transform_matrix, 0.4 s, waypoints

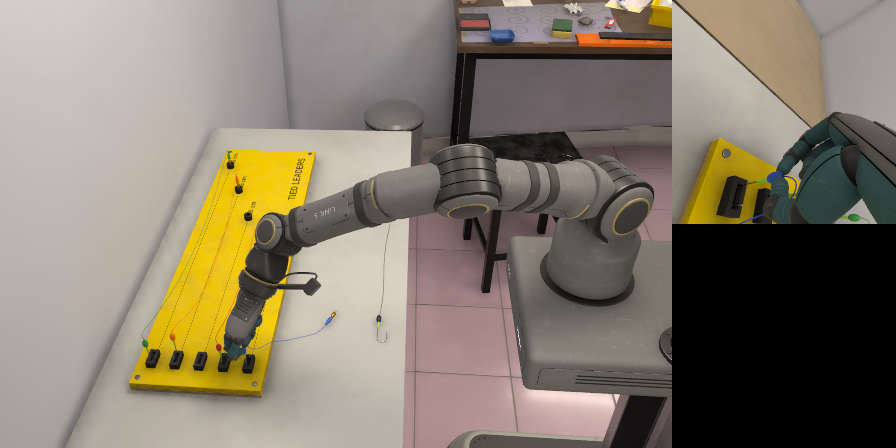R 629 135 74, 19 -8 -98, 42 91 1, 0, tips 13 29 90, 16 46 91, 6 38 54. Base. Camera 364 853 935, 10 -77 -63, -99 -10 -4
matrix: -0.884 0.424 0.194 0.629 0.416 0.906 -0.085 0.135 -0.212 0.006 -0.977 0.074; gripper: 0.000; thumb: 0.013 0.029 0.090; index: 0.016 0.046 0.091; middle: 0.006 0.038 0.054
base: 0.000 0.000 0.000

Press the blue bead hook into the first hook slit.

matrix: -0.885 0.425 0.188 0.628 0.416 0.905 -0.089 0.133 -0.208 -0.001 -0.978 0.067; thumb: 0.016 0.044 0.083; index: 0.019 0.033 0.083; middle: 0.006 0.038 0.053
